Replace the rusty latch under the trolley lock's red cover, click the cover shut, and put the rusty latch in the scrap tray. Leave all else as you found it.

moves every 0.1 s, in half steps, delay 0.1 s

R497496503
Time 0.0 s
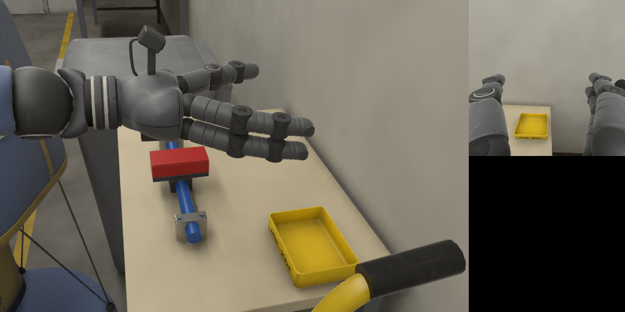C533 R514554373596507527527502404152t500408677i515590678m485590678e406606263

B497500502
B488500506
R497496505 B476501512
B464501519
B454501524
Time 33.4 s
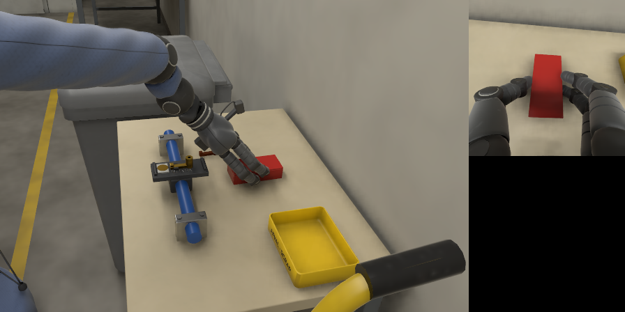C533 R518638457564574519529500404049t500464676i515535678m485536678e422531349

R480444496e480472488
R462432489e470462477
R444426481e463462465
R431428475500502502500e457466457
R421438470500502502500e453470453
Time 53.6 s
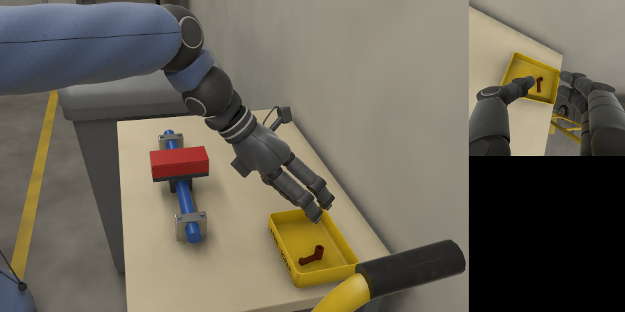C533 R537613396566575496541461418044t500466677i515532678m485532678e405528323

R486490504
hold
hold
hold
R498494500
hold
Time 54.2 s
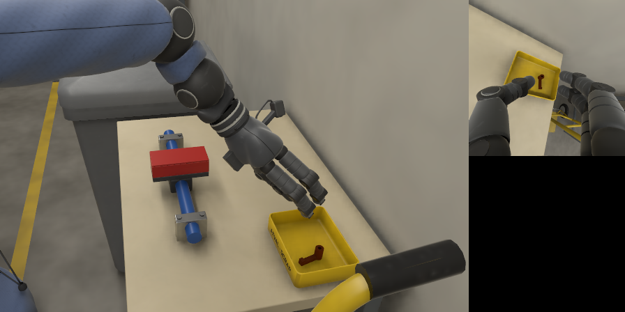C533 R535611396565576496541461418044t500466677i515532678m485532678e403527322

R498496502
hold
hold
hold
hold
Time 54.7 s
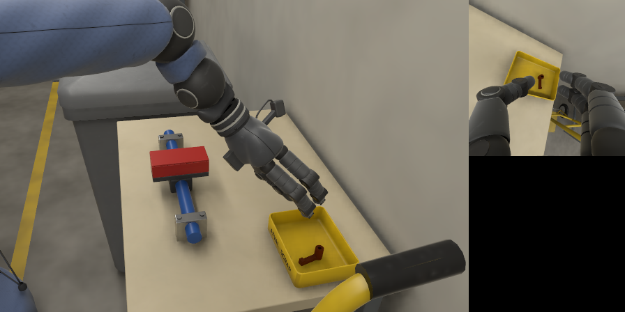C533 R535611396565576496541461418044t500466677i515532678m485532678e403526322

hold
hold
hold
hold
hold
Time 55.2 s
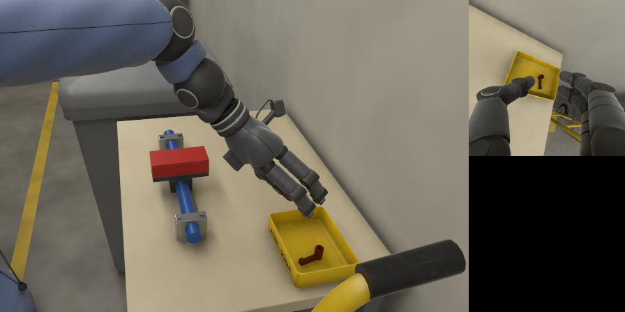C533 R535611396565576496541461418044t500466677i515532678m485532678e403526322

done
